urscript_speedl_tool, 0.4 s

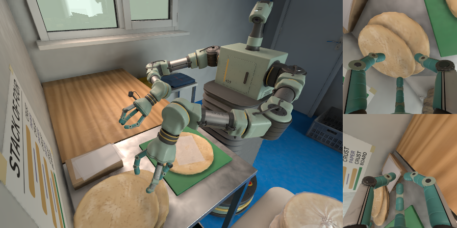R -204 484 647, -71 47 -53, 37 88 28, 21, tips 0 -19 147, 16 9 146, -16 9 146. L -59 488 357, -36 90 -26, 74 44 51, 73, tips 0 44 146, 39 -22 147, -39 -22 147. Base. Camera 583, 1 55 83, 100 -3 0

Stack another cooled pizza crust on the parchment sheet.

speedl(in_tool([0.000, 0.000, 0.000, 0.00, 0.00, 0.00]), a=5) # right
rq_move(216) # right
set_thumb([0.000, 0.000, 0.000]) # right
set_index([0.000, 0.000, 0.000]) # right
set_middle([0.000, 0.000, 0.000]) # right
speedl(in_tool([0.000, 0.002, 0.004, 0.00, 0.00, 0.00]), a=5) # left
rq_move(125) # left
set_thumb([0.000, 0.000, 0.000]) # left
set_index([0.000, 0.000, 0.000]) # left
set_middle([0.000, 0.000, 0.000]) # left
set_base([0.000, 0.000, 0.000])
